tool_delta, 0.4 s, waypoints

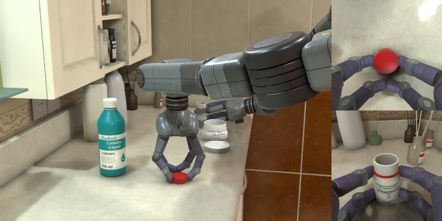R 136 424 1606, -89 26 36, 38 0 93, 34, tips 23 -26 175, 22 27 174, -22 28 175, -22 -28 175. L 26 441 1074, 0 100 0, -99 0 -14, 34, tips 22 25 175, 22 -29 176, -22 -6 170, -22 7 170. Camera 1340, 0 24 97, 100 1 0

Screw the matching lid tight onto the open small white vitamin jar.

R529486486507498498485t499532485i500456478m500455477r500546476 L500500487500500499485t500466483i500549474m500529482r500471483
